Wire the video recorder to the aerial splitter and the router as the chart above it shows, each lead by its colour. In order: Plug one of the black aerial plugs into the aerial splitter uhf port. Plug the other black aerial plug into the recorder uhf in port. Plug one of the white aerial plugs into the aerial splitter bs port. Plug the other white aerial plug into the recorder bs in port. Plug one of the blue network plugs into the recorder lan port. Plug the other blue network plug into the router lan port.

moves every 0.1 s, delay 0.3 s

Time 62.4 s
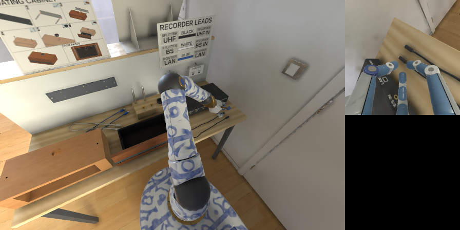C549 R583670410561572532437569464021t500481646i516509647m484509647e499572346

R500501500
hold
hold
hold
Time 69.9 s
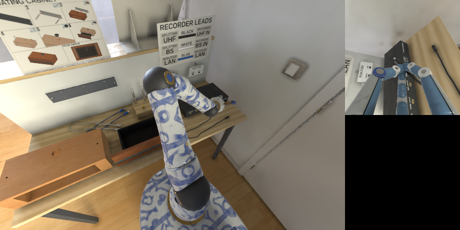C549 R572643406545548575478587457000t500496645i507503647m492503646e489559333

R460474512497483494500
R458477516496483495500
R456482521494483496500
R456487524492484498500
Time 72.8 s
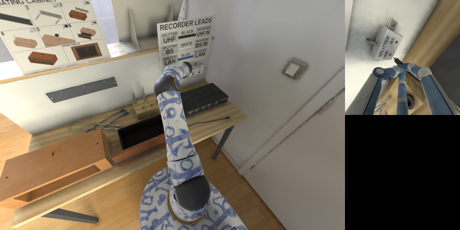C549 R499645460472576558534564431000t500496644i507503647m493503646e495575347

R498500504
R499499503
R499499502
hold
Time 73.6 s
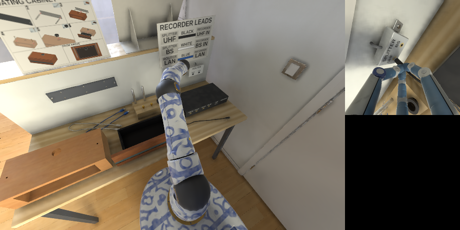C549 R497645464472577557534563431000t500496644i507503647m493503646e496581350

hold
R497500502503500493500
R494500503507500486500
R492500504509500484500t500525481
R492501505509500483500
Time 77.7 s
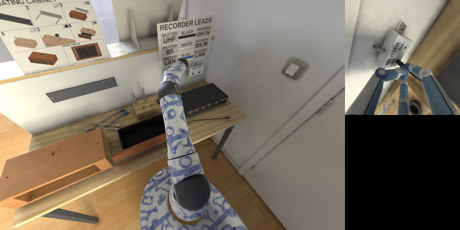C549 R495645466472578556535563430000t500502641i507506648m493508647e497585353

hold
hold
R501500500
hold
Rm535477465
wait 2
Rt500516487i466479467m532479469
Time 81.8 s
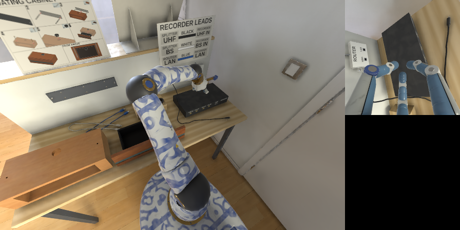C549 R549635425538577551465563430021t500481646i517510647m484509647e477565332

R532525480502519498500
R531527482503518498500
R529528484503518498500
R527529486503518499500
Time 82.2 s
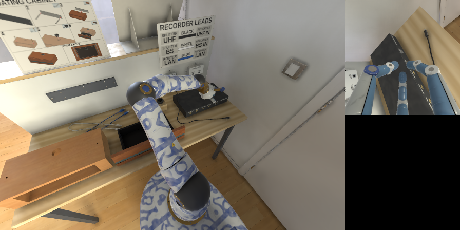C549 R566646414554575539447566447021t500481646i517510647m484509647e473578338

R525530488503518499500
R524532490504518499500
R521531493504518500500
R518531496503517500500
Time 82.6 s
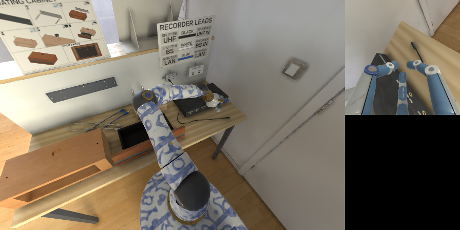C549 R577657408563572528438569463021t500481646i517510647m484509647e474589344

R515526498502514500500
R510518500502510500500
R505510500501505500500
hold
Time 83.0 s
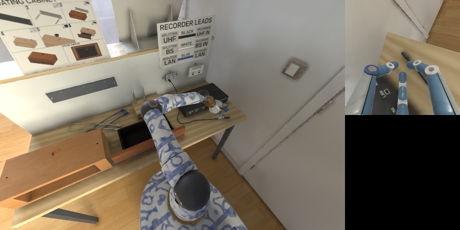C549 R586671405569571514431570484021t500481646i517510647m484509647e477608350

hold
hold
R500500500
hold
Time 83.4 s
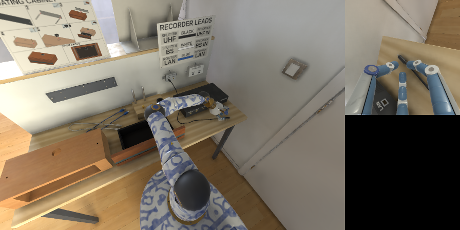C549 R588675405570571510430571489021t500481646i517510647m484509647e480615352

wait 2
R502501500
R504502500
R504503500
R504503500501500500500
R504502501
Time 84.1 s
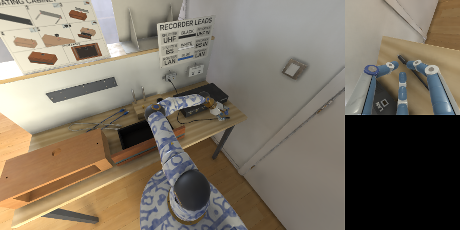C549 R589675405570571510430571489021t500481646i517510647m484509647e480615352

R504502500
R505503500
R505503500
R504503500
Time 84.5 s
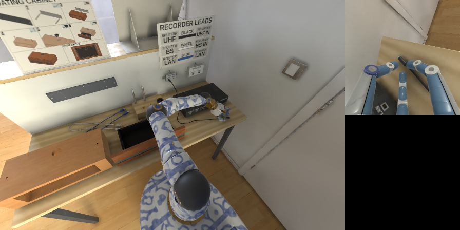C549 R591676405570571510430571490021t500481646i517510647m484509647e482615353

R504502500
R503503501
R502504500
R501505500
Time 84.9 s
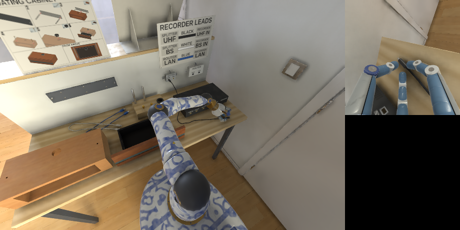C549 R592678405570571510430571490021t500481646i517510647m484509647e483616354

R500505500
R500505500
R500505500
R500505500
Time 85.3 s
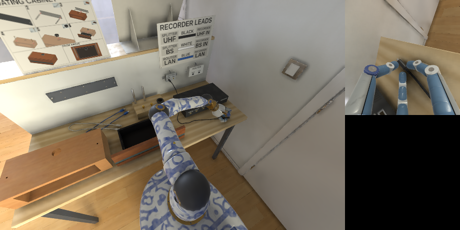C549 R593680405570571510430571490021t500481646i517510647m484509647e484617354

R500500500
Rm499502500
hold
hold
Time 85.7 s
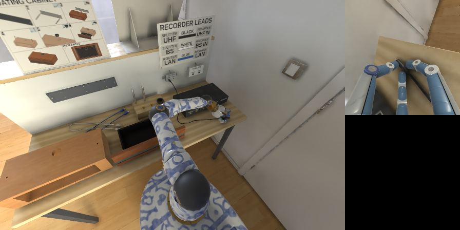C549 R593681406570571511430571490020t500481646i516508646m485508646e484618354

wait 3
Rt500505500i496498500m504498500
hold
Rt500505500i496498500
Rt500505500i496498500m504498500
Rt500505500i496498500m504498500
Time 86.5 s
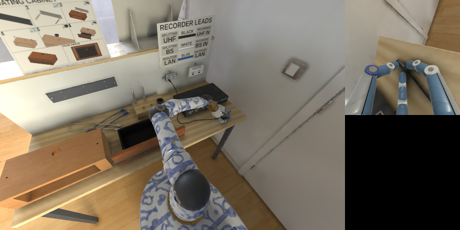C549 R593681405570571510430571490018t500484647i515508647m485509646e484618354

Rt500505500i496498500m504498500
Rt500505500i496498500m504498500
Rt500505500i499500500m500499500
Rt500501499i497499498m503499498
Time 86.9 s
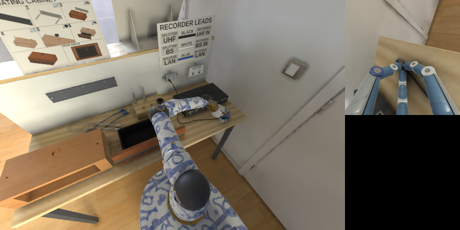C549 R593681405570571510430571490007t500490647i511506647m489506647e484618354

Rt500504497i492496495m508496495
hold
Rt500505498
Ri493497497m507497497
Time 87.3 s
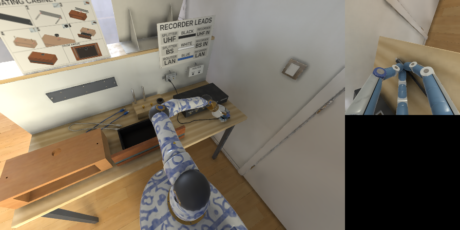C549 R593681405570571510430571490003t500493647i509505647m491505646e484618354

Rt500505498i492496496m508496496
Rt500504498i493496497m507496497
hold
Rt500505497i491496496m508496496
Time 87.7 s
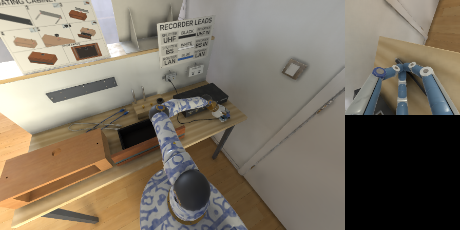C549 R593681406570571510430571490000t500494646i508504646m492504646e484618354

Rt500506497i490495495m509496495
Rt500507496i489495494m510495494
Rt500508496i488494493m512494493
Rt500509495i487494492m513494492
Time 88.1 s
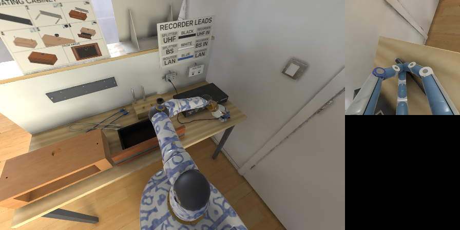C549 R593681405570571510430571490000t500494646i508503646m492503646e484618354

Rt500510495i486493492m514493492
Ri486493491
hold
Rt500510494i485493491m514493491
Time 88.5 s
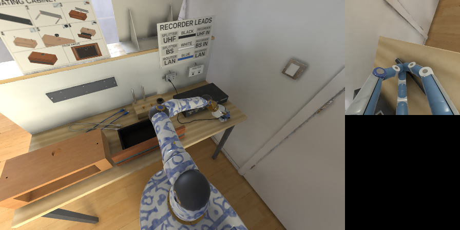C549 R593681405570571510430571490000t500495646i508503646m492503646e484618354

Ri485492491m514493491
hold
Rt500510494i485492490
Rt500511494i484492490m515492490
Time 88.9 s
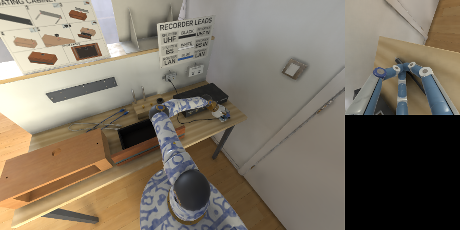C549 R593681405570571510430571490000t500495646i508503646m493503646e484618354

hold
R500498501m516492490
R500497501t500512493i483491489m516492489
R501494500m517492489
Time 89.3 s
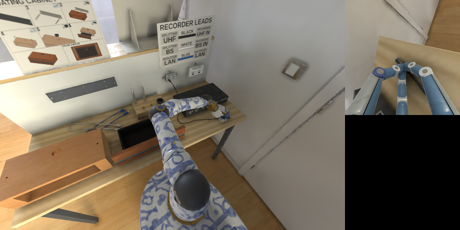C549 R593681405570571510430571490000t500495646i507503646m493503646e484618354

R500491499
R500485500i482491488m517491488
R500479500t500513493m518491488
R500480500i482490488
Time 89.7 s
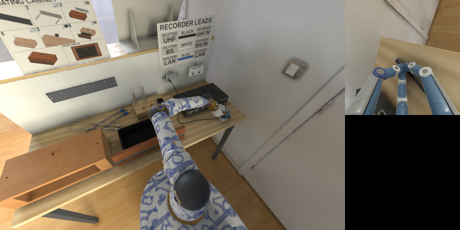C549 R593679406570571510430571490000t500495646i507503646m493503646e484617354

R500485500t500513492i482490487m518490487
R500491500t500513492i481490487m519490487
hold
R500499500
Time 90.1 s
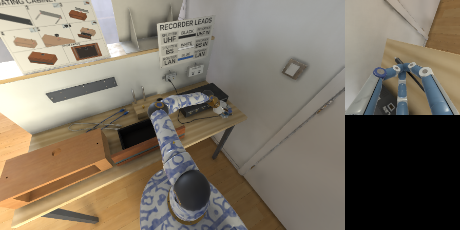C549 R593671406570571510430571490000t500495646i507504646m493503646e484613354

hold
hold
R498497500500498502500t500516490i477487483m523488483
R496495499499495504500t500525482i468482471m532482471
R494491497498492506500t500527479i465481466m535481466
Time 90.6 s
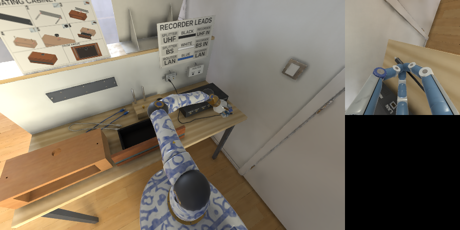C549 R593670406570571510430571490000t500495646i507504646m493503646e483611354

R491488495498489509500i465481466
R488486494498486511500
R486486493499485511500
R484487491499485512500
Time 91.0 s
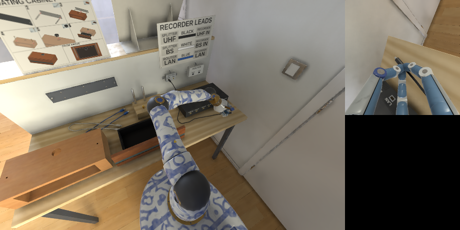C549 R590666405562577517426564480000t500497645i507504646m493503646e485599352

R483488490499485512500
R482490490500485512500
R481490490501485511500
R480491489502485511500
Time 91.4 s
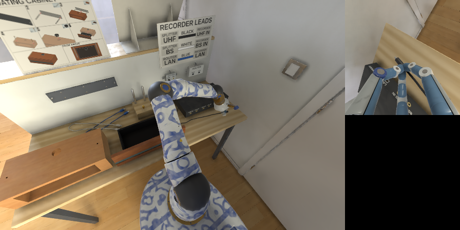C549 R584662402546585526423552464000t500497645i507504646m493503646e489582349

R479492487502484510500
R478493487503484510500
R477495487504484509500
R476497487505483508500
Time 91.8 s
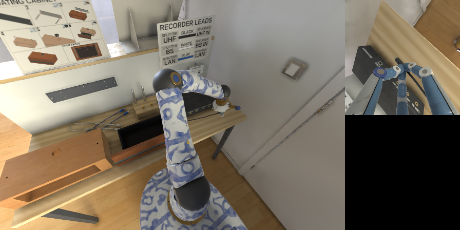C549 R575658398524590536425541448000t500497645i507504646m493503646e496565341

R476498487505483507500
R476499487506483505500e511487487
R476500488507483504500
R477502490507483502500
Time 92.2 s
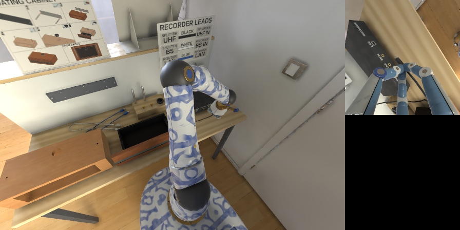C549 R564656392504589546436537433000t500497645i507504646m493503646e503554332

R478504491507483500500
R479506492507483499500
R480506494508482498500
R483508496508483496500
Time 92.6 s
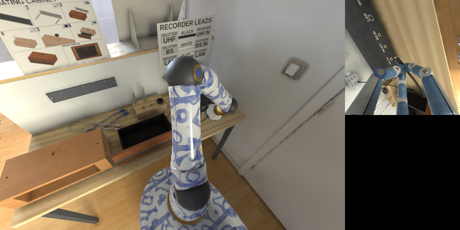C549 R553656388488584553453542423000t500497645i507504646m493503646e507549327

R485509498507483495500
R487510500506484494500
R489510503507484493500
R491511505506484492500
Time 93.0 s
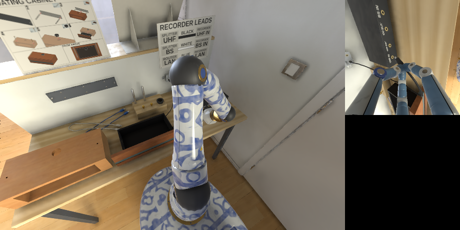C549 R544659385477578559479555419000t500497645i507504646m493503646e510549328

R493513507506484492500
R495514509505485491500
R497514511505485491500
R499514513504485490500e496518516
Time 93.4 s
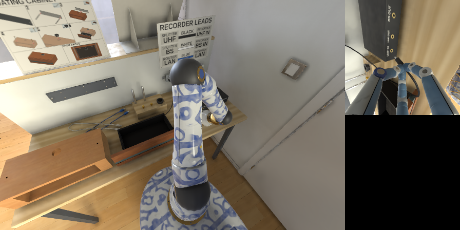C549 R540664387472575559501562422000t500497645i507504646m493503646e510552332

R501513513503487491500e495517515
R501510511503490493500
R502506507502494495500
R501503504
